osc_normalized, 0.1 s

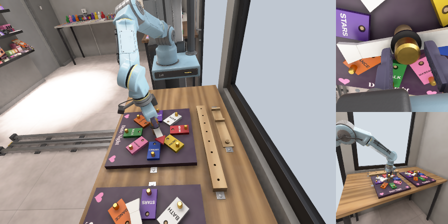R 692 -66 67, -6 17 -98, 93 36 1, 40. Base. Camera 1169 35 471, -78 -6 -62, 1 99 -10

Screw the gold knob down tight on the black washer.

[0.001, -0.005, 0.001, -0.048, -0.030, 0.124, -0.11, 0.000, 0.000, 0.000]
